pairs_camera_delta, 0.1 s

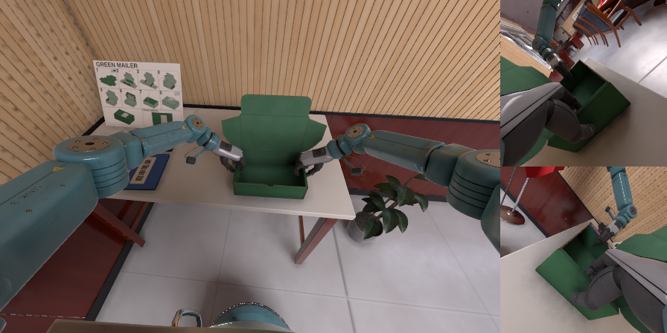R 193 27 677, -13 56 82, -99 -14 -6, 10, tips 15 28 124, 17 62 124, 7 45 63. L -50 12 689, 15 61 78, -99 3 17, 9, tips 15 -30 124, 15 -64 125, 7 -45 63. Base. Head 3 49. Camera 1357, 0 -66 -75

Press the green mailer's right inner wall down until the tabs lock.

R: position x=+0 y=+2 z=+2 rotation rx=-0.1 ry=+0.0 rz=-0.1 grip=+4 thumb thumb_x=+0 thumb_y=-3 thumb_z=+0 index index_x=-1 index_y=+5 index_z=+0 middle middle_x=+0 middle_y=-1 middle_z=+11 | L: position x=+0 y=+2 z=+2 rotation rx=-0.1 ry=-0.1 rz=+0.1 grip=+5 thumb thumb_x=+0 thumb_y=+4 thumb_z=+0 index index_x=+0 index_y=-4 index_z=+1 middle middle_x=+0 middle_y=+2 middle_z=+11 | base forward=+0 left=+0 turn_left=+0.0 | head pan=+0.0 tilt=-0.1
